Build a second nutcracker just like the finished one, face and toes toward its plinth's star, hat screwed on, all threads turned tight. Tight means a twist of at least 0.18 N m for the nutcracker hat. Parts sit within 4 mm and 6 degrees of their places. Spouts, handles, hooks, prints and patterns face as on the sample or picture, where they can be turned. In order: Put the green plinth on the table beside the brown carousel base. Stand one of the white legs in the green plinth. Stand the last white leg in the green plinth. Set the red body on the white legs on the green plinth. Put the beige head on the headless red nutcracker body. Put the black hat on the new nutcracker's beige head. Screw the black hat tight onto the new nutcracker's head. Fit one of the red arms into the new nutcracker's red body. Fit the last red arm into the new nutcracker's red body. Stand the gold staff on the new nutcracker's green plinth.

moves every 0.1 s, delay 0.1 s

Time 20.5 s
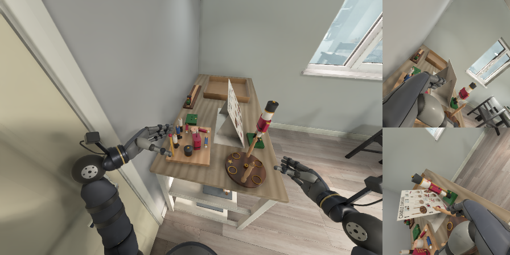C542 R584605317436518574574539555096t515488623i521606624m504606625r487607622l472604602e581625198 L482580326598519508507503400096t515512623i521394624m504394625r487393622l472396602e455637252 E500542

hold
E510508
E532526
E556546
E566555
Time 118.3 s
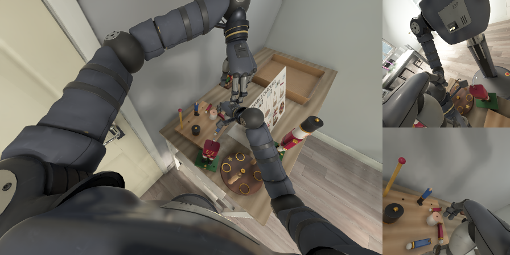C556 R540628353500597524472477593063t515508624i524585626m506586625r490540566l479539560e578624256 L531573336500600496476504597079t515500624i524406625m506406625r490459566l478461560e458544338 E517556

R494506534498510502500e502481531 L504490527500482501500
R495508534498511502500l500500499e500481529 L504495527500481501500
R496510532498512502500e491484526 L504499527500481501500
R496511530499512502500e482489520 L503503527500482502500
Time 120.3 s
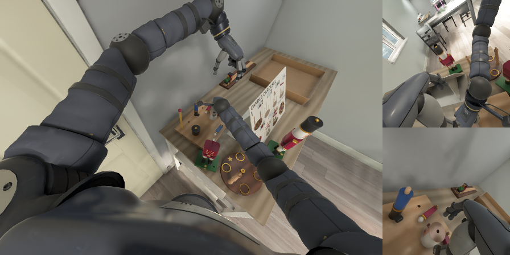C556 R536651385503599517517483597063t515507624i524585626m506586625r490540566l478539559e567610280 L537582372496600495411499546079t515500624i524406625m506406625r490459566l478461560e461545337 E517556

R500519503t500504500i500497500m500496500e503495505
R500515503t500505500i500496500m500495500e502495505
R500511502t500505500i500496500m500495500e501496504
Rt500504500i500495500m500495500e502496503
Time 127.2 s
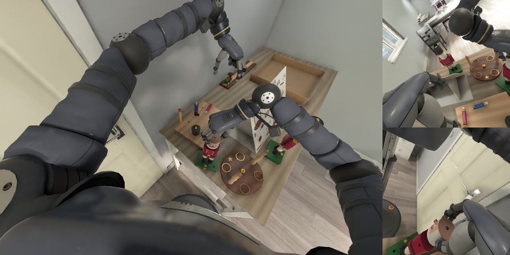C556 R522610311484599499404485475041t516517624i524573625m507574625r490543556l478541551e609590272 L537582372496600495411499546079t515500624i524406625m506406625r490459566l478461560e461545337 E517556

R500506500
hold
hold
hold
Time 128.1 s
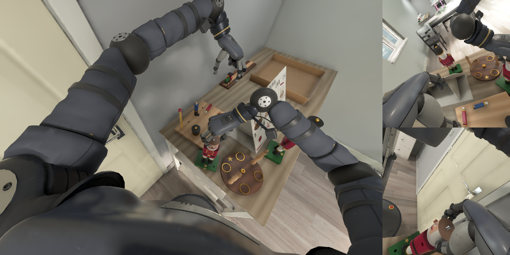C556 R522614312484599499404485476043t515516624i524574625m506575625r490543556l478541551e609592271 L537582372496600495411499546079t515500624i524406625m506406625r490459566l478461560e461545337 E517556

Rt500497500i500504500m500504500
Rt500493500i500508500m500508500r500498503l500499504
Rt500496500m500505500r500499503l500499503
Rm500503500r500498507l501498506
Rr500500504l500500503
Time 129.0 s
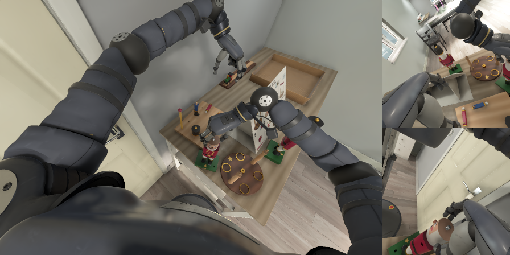C556 R523612312484599499404484476058t515510624i524583625m506583625r490541564l478540558e609591272 L537582372496600495411499546079t515500624i524406625m506406625r490459566l478461560e461545337 E517556

R499478505500511491500t500496500i499504500m500504500r500499501l501500501
R497486508500513489500m500505500r500499501
R496493510500514488500i500503500
R495498512500514489500t500498500r500500501
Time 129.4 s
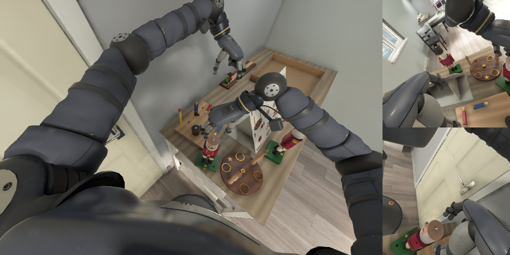C556 R523603314496600501401496489063t515508624i523586625m506586625r490541565l479540559e609583277 L537582372496600495411499546079t515500624i524406625m506406625r490459566l478461560e461545337 E517556

R495502514501514489500r500500501
R494507516501514489500
R493513519501515489500
R491521524502515490500
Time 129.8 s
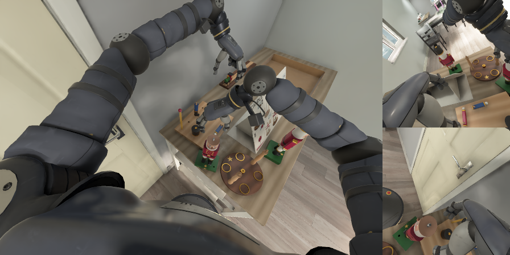C556 R522604320513599500401513510066t515506624i524587625m506588625r490540566l479540559e605577283 L537582372496600495411499546079t515500624i524406625m506406625r490459566l478461560e461545337 E517556

R489528529502514492500
R489534531502511495500
R489538532502509498500
R489540531502505501500
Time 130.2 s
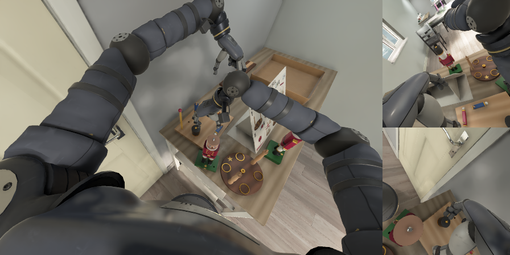C556 R518616332525597498408525531066t515506624i524587625m506588625r490540566l479540559e596578289 L537582372496600495411499546079t515500624i524406625m506406625r490459566l478461560e461545337 E517556

R488540530502502504500
R488540530502499508500
R488540529502496512500
R489537526501494514500
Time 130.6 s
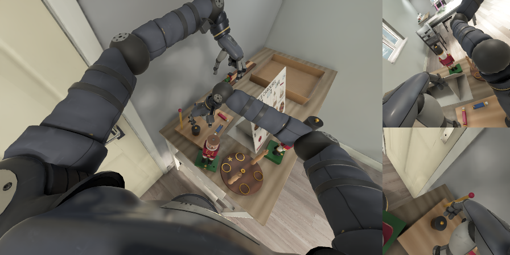C556 R513633346520598498408519535066t515506624i524587625m506588625r490540566l479540559e587586290 L537582372496600495411499546079t515500624i524406625m506406625r490459566l478461560e461545337 E517556

R491532522501493514500
R493526515501494510500
R496520508500497506500
R498511503500499503500
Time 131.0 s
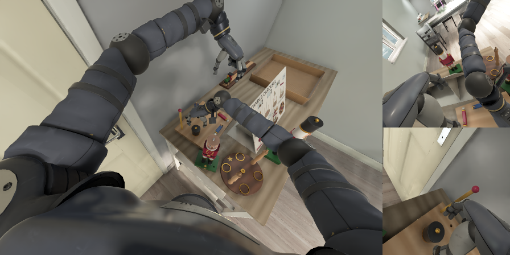C556 R508646355504600500404503528066t515506624i524587625m506588625r490540566l479540559e579594289 L537582372496600495411499546079t515500624i524406625m506406625r490459566l478461560e461545337 E517556

hold
hold
hold
R500507500
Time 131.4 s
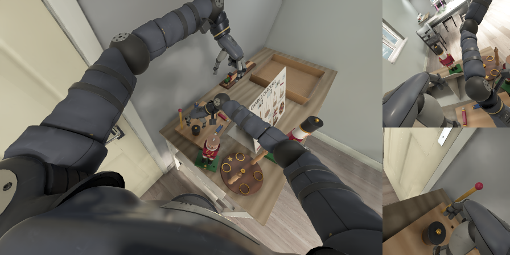C556 R507650356500600500403500526066t515506624i524587625m506588625r490540566l479540559e577596289 L537582372496600495411499546079t515500624i524406625m506406625r490459566l478461560e461545337 E517556

R500515499e498503499
R500517499
R500516500
R499514500
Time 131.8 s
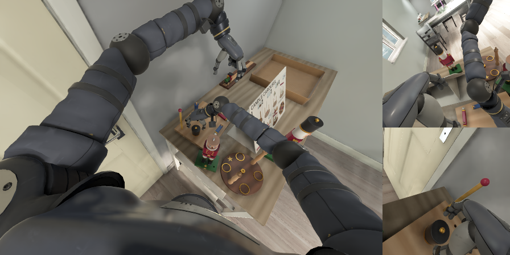C556 R507654356500600500403500526066t515506624i524587625m506588625r490540566l479540559e576597288 L537582372496600495411499546079t515500624i524406625m506406625r490459566l478461560e461545337 E517556

R500512499t500504500i500496500m500496500
R500509499t500505500i500495500m500495500
R500507500t500505500i500495500m500495500
Rt500505500i500495500m500495500
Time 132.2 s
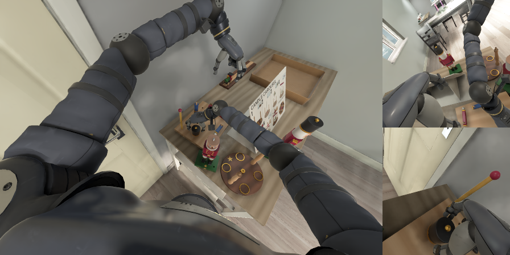C556 R507660356500600500403500526060t515509624i524584625m506585625r490540566l479540559e574599288 L537582372496600495411499546079t515500624i524406625m506406625r490459566l478461560e461545337 E517556

Rt500504500i500495500m500495500
Rt500504500i500495500m500495500
Rt500504500i500495500m500495500
Rt500499500i500495500m500495500
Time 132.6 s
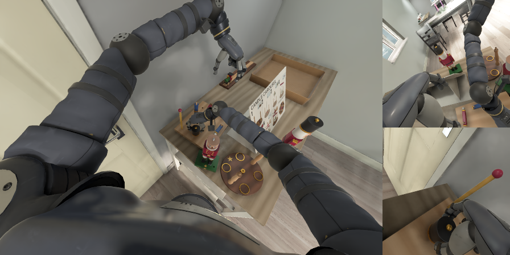C556 R507661356500600500403500526051t515513624i524579625m506579625r490540566l479540559e574599288 L537582372496600495411499546079t515500624i524406625m506406625r490459566l478461560e461545337 E517556

Rt500501500i500499500m500499500
Rt500507499i499498499m500499499r500500499
Rt500513499i499497500m500498499r500500497l500500497
Rt501513499i499496500m500496499
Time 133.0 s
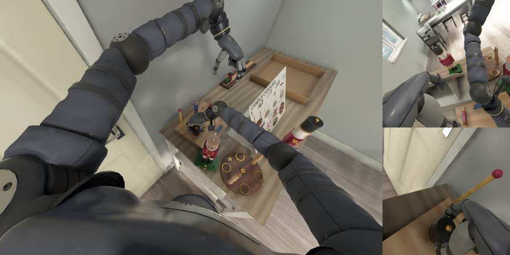C556 R507661356500600500403500526048t515513624i524576625m506577625r490540566l479540559e574599288 L537582372496600495411499546079t515500624i524406625m506406625r490459566l478461560e461545337 E517556

Rt501512499i500493500m500493499r500500497 Le502504501
Ri500492499r500500497l501501498 Le503511501
Rl501501498 Le505516501
Rt501512498r500500497l500501498 Le505517500
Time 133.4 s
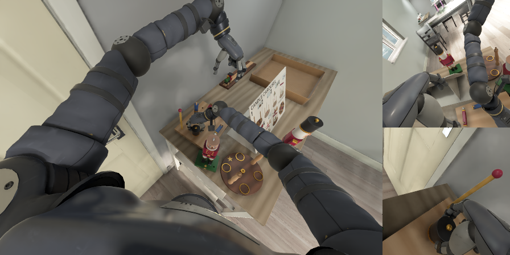C556 R507661356500600500403500526046t515515624i524576626m506577625r490540563l479540556e574599288 L537582372496600495411499546079t515500624i524406625m506406625r490459566l478461560e462547337 E517556

Le507515498
Ri499494499r500500497l500500498 Le508514498
Le510517498
Rr500501498l500501498 Le513522497
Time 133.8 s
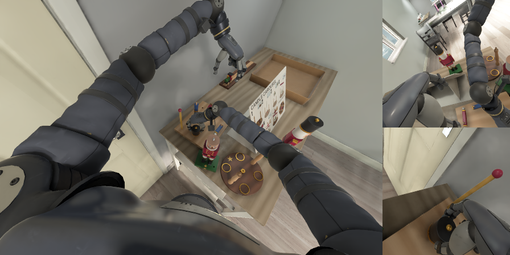C556 R507661356500600500403500526046t515515624i524576626m506576625r490540560l479541554e574599288 L537582372496600495411499546079t515500624i524406625m506406625r490459566l478461560e463552337 E517556

Le512517497
Le512512497
Rr499501499l500500499
hold
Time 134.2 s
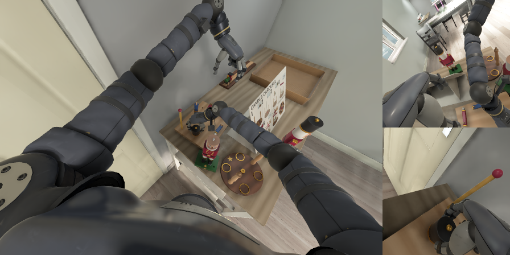C556 R507661356500600500403500526046t515515624i524576626m506576625r491541557l478542552e574599288 L537582372496600495411499546079t515500624i524406625m506406625r490459566l478461560e468560336 E517556

hold
R501489500501498499500r500501499
R502479500502496498500
R504476501504492496500
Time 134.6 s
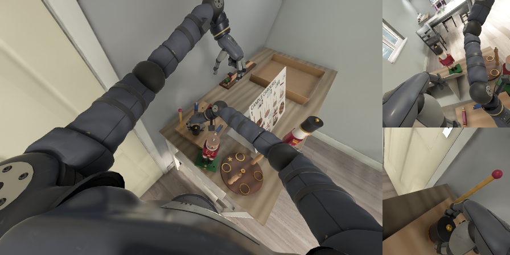C556 R507660356500600500403500525046t515515624i524576626m506576625r490542556l478542551e575599288 L537582372496600495411499546079t515500624i524406625m506406625r490459566l478461560e469561335 E517556

R506477500505488494500
R506477499506486493500
R506478499506485492500
R507478498505485492500
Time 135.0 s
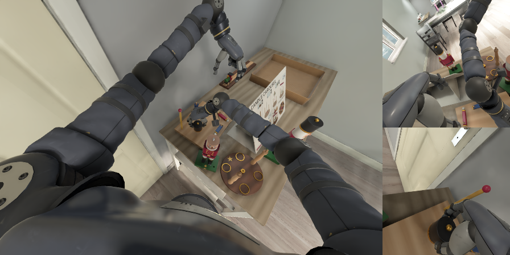C556 R510649356508599508401507510046t515515624i524576626m506576625r490543556l478542551e578593290 L537582372496600495411499546079t515500624i524406625m506406625r490459566l478461560e469561336 E517556

R507478496504485492500
R506477494504485492500
R505476493504485492500e505480508
R506475492503485492500 L498499499499498501500
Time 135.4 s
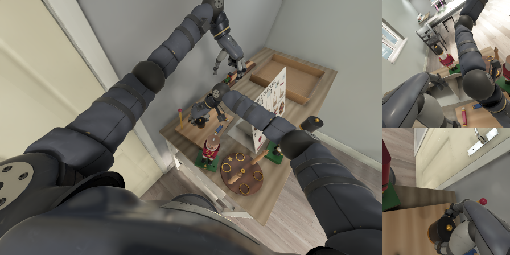C556 R513640355517597519403519488046t515515624i524576626m506576625r490543556l478542551e580587293 L537582372496600495411499546079t515500624i524406625m506406625r490459566l478461560e469561335 E517556

R506474491501484492500 L496499498496495501500
R505473489500484492500 L493499497492492501500
R504473487500484492500 L489501495489489501500e482505503
R504472485500484493500 L487504492488488501500e474507504
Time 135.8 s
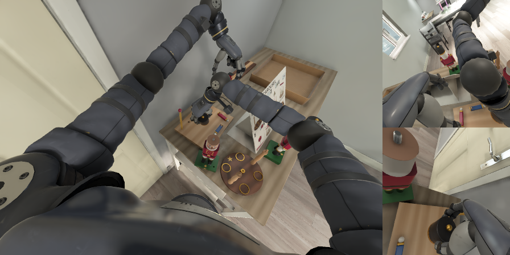C556 R516630352522594526410530469046t515515624i524576626m506576625r490543556l478542551e581578296 L536582371495599491409500541079t515500624i524406625m506406625r490459566l478461560e467562336 E517556

R504471483498485493500 L486507489486488501500e472510503
R504471481497485493500 L486512485485489501500e474517501
R504471479496484494500 L486518481484491501500e475524498
R504471477494484496500 L487524477483493501500
